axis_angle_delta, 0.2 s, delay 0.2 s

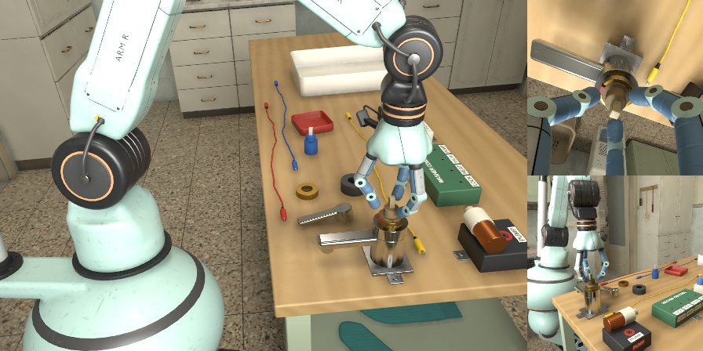R -6 -459 131, 0 1 -100, 2 -100 -1, 35, tips 0 -26 147, 22 12 146, -22 13 147. Base. Camera -596 -329 562, 84 11 -54, 9 -99 -7

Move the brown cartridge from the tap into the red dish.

position: 0.0 0.1 -1.5; rotation: -0.97 0.12 0.22 0.1; gripper: 2.0; thumb: 0.0 0.9 0.0; index: -0.6 -0.3 0.0; middle: 0.6 -0.4 0.0
base: 0.0 0.0 0.0
